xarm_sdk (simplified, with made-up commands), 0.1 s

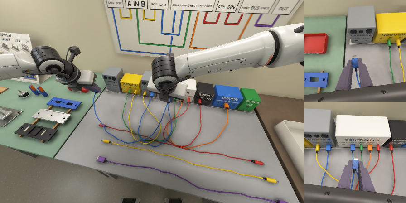R 513 -78 114, 46 -19 -87, -36 -93 1, 17. L 578 285 113, 49 -4 -87, -7 -100 0, 17. Base. Head 0 48. Camera 149 0 499, 67 0 -74, 0 -100 0
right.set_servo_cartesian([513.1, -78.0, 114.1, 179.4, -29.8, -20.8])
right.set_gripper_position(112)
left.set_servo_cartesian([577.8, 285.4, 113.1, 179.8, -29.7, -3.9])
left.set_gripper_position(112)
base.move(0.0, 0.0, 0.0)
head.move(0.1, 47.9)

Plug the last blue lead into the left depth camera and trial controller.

right.set_servo_cartesian([535.7, -51.7, 100.0, 180.1, -30.1, -14.2])
right.set_gripper_position(2)
left.set_servo_cartesian([603.8, 281.1, 98.0, 179.8, -30.2, -10.4])
left.set_gripper_position(0)
